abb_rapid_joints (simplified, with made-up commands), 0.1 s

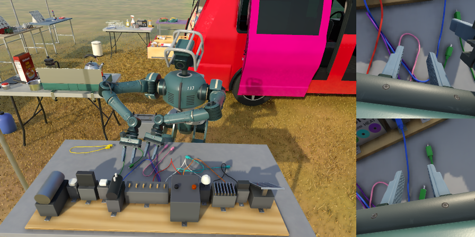R joints 103 45 -119 110 -130 55 82, 561 -193 83, 64 1 -77, 2 -100 0, 42. L joints 97 3 -108 96 -127 69 95, 501 -90 86, 62 -14 -77, -21 -98 1, 42. Torso joints 312. Base. Camera 1358 262 894, -83 -19 -52, -23 97 2
T_ROB_R: MoveAbsJ [103.2,44.5,-118.6,109.6,-130.4,55.5,82.1], v10, fine, tool0;
T_ROB_R: g_MoveTo 41.9;
T_ROB_L: MoveAbsJ [97.2,2.8,-108.2,96.3,-126.6,68.9,94.5], v10, fine, tool0;
T_ROB_L: g_MoveTo 41.9;
Set_torso [311.6];
Set_base [0.0,0.0,0.0];

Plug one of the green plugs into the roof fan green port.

T_ROB_R: MoveAbsJ [103.2,44.4,-118.6,109.6,-130.4,55.6,82.2], v150, fine, tool0;
T_ROB_L: MoveAbsJ [97.2,2.9,-108.2,96.5,-126.6,68.9,94.6], v150, fine, tool0;
Set_base [1.8,-14.9,-0.8];
